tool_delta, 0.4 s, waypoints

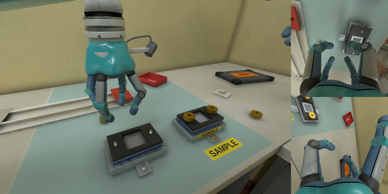R 301 22 301, -56 64 53, 50 -24 83, 31, tips 0 -23 112, 96 0 108, 0 22 111, -95 0 110. L -60 143 216, 0 100 -1, 98 0 -18, 50, tips 0 35 124, 29 0 124, 0 -28 124, -28 0 124. Base. Head -6 29. Camera 219, 0 48 88, 100 0 0

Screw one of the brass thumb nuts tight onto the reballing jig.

R500500500500500500501t500500500i500500500m500501500r498500498 L515479501500500459488t500494500i497500500m500503500r503500500 B500500500
